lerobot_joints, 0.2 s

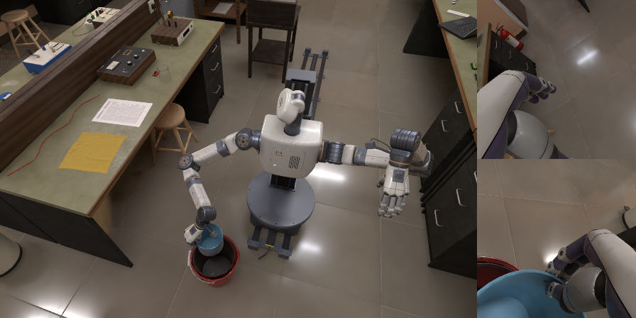R joints 32 59 -44 109 30 -88 84, 518 -385 472, -4 5 -100, 69 -72 -6, 0, tips 15 41 123, 25 52 124, 6 51 125, -10 43 56, -22 41 51. L joints 139 62 -80 97 98 -110 37, 420 340 1007, 0 0 -100, -100 0 0, 96, tips 15 12 123, 21 -106 124, 4 -106 125, -13 -107 122, -28 -104 102. Torso joints 325. Base. Camera 1042 -9 1873, -62 -16 -77, -23 97 -2
{"right_j1.pos": 31.6, "right_j2.pos": 59.3, "right_j3.pos": -43.5, "right_j4.pos": 108.9, "right_j5.pos": 30.1, "right_j6.pos": -87.7, "right_j7.pos": 84.0, "right_grip.pos": 0, "right_thumb_x.pos": 15.0, "right_thumb_y.pos": 41.5, "right_thumb_z.pos": 123.5, "right_index_x.pos": 24.6, "right_index_y.pos": 51.9, "right_index_z.pos": 124.3, "right_middle_x.pos": 5.7, "right_middle_y.pos": 50.8, "right_middle_z.pos": 124.9, "right_ring_x.pos": -10.2, "right_ring_y.pos": 43.4, "right_ring_z.pos": 55.7, "right_little_x.pos": -21.9, "right_little_y.pos": 41.5, "right_little_z.pos": 50.7, "left_j1.pos": 138.9, "left_j2.pos": 62.4, "left_j3.pos": -79.5, "left_j4.pos": 96.9, "left_j5.pos": 98.4, "left_j6.pos": -110.2, "left_j7.pos": 36.6, "left_grip.pos": 100, "left_thumb_x.pos": 15.0, "left_thumb_y.pos": 12.0, "left_thumb_z.pos": 123.1, "left_index_x.pos": 21.1, "left_index_y.pos": -105.7, "left_index_z.pos": 124.2, "left_middle_x.pos": 4.0, "left_middle_y.pos": -106.2, "left_middle_z.pos": 125.3, "left_ring_x.pos": -12.5, "left_ring_y.pos": -106.9, "left_ring_z.pos": 121.5, "left_little_x.pos": -28.2, "left_little_y.pos": -104.4, "left_little_z.pos": 102.2, "t1.pos": 324.7, "forward.pos": 0.0, "left.pos": 0.0, "turn_left.pos": 0.0}

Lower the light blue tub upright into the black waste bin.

{"right_j1.pos": 31.5, "right_j2.pos": 59.0, "right_j3.pos": -43.7, "right_j4.pos": 108.6, "right_j5.pos": 29.8, "right_j6.pos": -87.3, "right_j7.pos": 83.9, "right_grip.pos": 0, "right_thumb_x.pos": 17.3, "right_thumb_y.pos": 77.6, "right_thumb_z.pos": 102.4, "right_index_x.pos": 19.9, "right_index_y.pos": 37.8, "right_index_z.pos": 117.3, "right_middle_x.pos": 4.4, "right_middle_y.pos": 31.3, "right_middle_z.pos": 112.1, "right_ring_x.pos": -10.3, "right_ring_y.pos": 43.7, "right_ring_z.pos": 55.5, "right_little_x.pos": -21.3, "right_little_y.pos": 41.0, "right_little_z.pos": 51.4, "left_j1.pos": 138.9, "left_j2.pos": 62.5, "left_j3.pos": -79.5, "left_j4.pos": 97.0, "left_j5.pos": 98.4, "left_j6.pos": -110.1, "left_j7.pos": 36.6, "left_grip.pos": 100, "left_thumb_x.pos": 15.0, "left_thumb_y.pos": 12.0, "left_thumb_z.pos": 123.1, "left_index_x.pos": 21.1, "left_index_y.pos": -105.6, "left_index_z.pos": 124.2, "left_middle_x.pos": 4.0, "left_middle_y.pos": -106.2, "left_middle_z.pos": 125.3, "left_ring_x.pos": -12.6, "left_ring_y.pos": -106.9, "left_ring_z.pos": 121.5, "left_little_x.pos": -28.2, "left_little_y.pos": -104.4, "left_little_z.pos": 102.2, "t1.pos": 324.6, "forward.pos": -0.1, "left.pos": 0.0, "turn_left.pos": 0.0}
